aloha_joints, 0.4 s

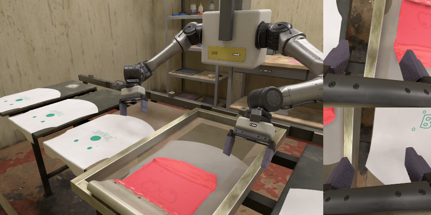R joints 49 33 -47 94 -125 73 29, 620 -155 110, 41 37 -83, 31 -92 -25, 94. L joints 64 50 -69 85 -131 56 41, 684 361 123, 64 1 -77, 2 -100 0, 94. Torso joints 442. Camera 1243 550 500, -70 -61 -37, -65 76 -4
[1.110, 0.877, -1.209, 1.477, -2.292, 0.972, 0.710, 1.00, 0.848, 0.571, -0.829, 1.643, -2.183, 1.275, 0.498, 1.00, 0.442]

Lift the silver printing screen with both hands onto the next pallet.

[1.110, 0.877, -1.208, 1.479, -2.291, 0.973, 0.709, 1.00, 1.076, 0.416, -1.162, 1.487, -2.343, 1.245, 0.858, 1.00, 0.441]
